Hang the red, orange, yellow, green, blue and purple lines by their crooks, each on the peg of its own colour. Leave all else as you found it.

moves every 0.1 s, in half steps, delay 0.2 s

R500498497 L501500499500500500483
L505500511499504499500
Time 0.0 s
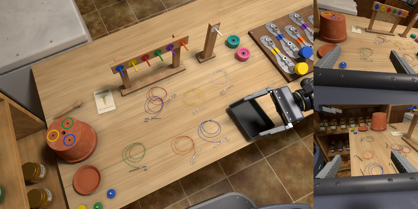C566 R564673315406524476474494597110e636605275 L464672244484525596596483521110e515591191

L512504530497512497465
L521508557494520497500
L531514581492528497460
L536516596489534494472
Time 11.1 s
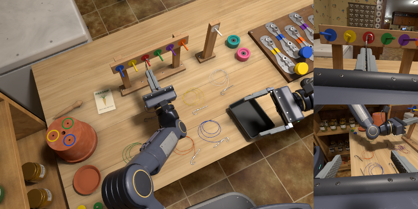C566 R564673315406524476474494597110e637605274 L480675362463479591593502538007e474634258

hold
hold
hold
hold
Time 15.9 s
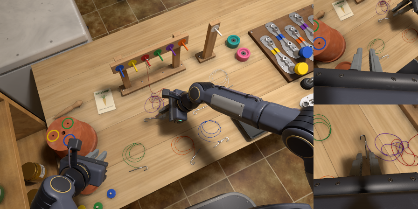C566 R490708331440580500500500600015e575621285 L446669286514582556597501475015e485597195

hold
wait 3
R504496499 L506498500
hold
hold
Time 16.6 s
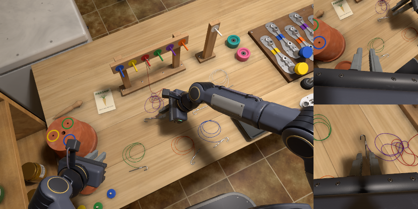C566 R490708331440580500500500600015e575621285 L446669286515582556597500474015e485598195

L501498499
hold
R499502499
R492508500
R484514498
R480520500
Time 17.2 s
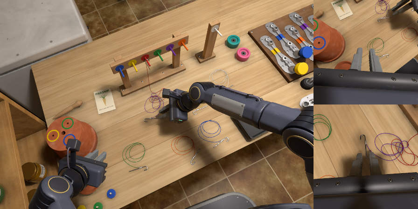C566 R490708331440580500500500600015e575621285 L446669286515582556597500474015e485598195

R482524498
R486524500499500501500
R492522500
R499516501
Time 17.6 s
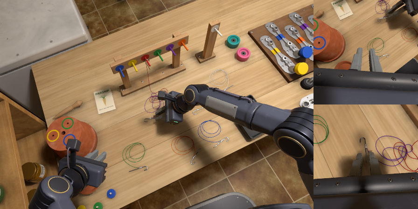C566 R486713331440580500500500600015e571625286 L446669286515582556597500474015e485598195

R501510499
hold
hold
hold
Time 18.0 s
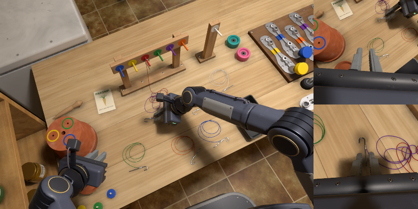C566 R485716331440580500500500600015e570628287 L446669286515582556597500474015e485598195

R503502497500500500485
hold
hold
hold
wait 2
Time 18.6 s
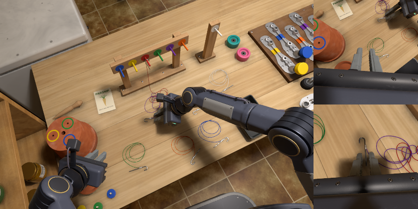C566 R485716331440580500500500600007e570628287 L446669286515582556597500474015e485598195

hold
hold
R503482500500500500500
R503460500501502501500
R503444503508512509500
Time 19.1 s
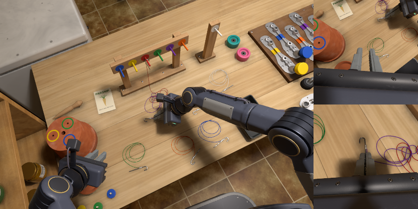C566 R485716331440580500500500600002e570628287 L446669286515582556597500474015e485598195

R504444507514522514500
R510446513518528519500
R512450516519528517500
R518454516519528517500
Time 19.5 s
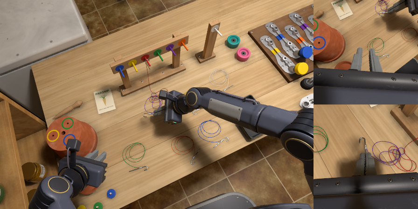C566 R485706333435575512511494599002e573621284 L446669286515582556597500474015e485598195

R522456520518528519500
R531458523518528519500
R535460528518528519500
R540462528518528519500
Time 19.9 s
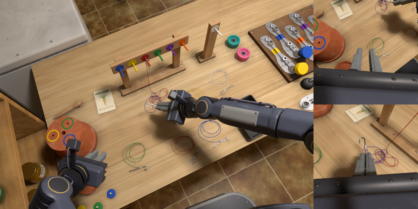C566 R489696337430563535532484593002e582614281 L446669286515582556597500474015e485598195

R544464532519526520500
R544464532518524522500
R546468534518524524500
R544470532519522526500
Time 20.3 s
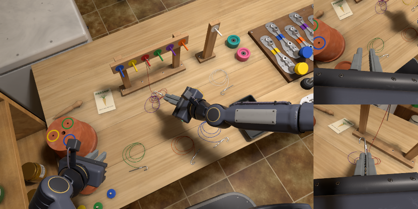C566 R497689343432547556552478583002e595614289 L446669286515582556597500474015e485598195

R542472532521522527500
R536472532519520529500
R532474533519520529500
R527476535518518527500
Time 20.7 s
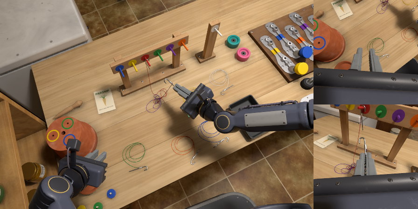C566 R505683350435526571568479570002e605619296 L446669286515582556597500474015e485598195

R520478533518518527500
R515480536519518529500
R508482534520516530500
R502484531519514529500
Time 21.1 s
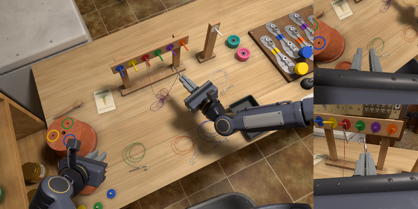C566 R510678357442504581580486558002e606627302 L446669286515582556597500474015e485598195

R499486525516514523500
R498490518512512519500
R500494511510508513500
hold
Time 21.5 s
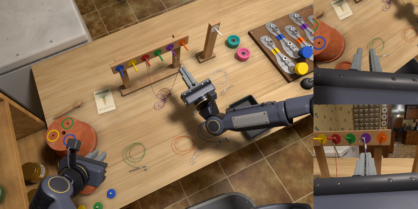C566 R510675364452484586588495548002e601636307 L446669286515582556597500474015e485598195

hold
R501498499
hold
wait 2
R501492501
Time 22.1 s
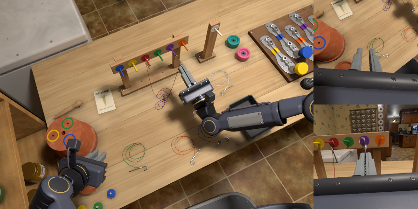C566 R510675365455480587589497546002e599640308 L446669286515582556597500474015e485598195

R500488506
R498490510
R495498513e490502498
R494502517
R491502520
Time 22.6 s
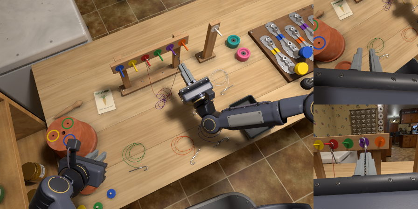C566 R510674366455480587589497546002e599639308 L446669286515582556597500474015e485598195

R492502521
R492504521
R495506515
R498506510501500501513
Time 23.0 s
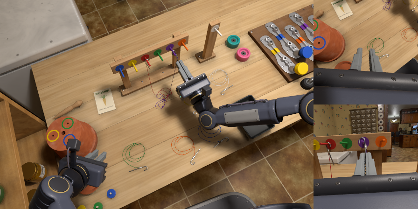C566 R508674371455480587589497546002e597641308 L446669286515582556597500474015e485598195

hold
R501500501
hold
hold
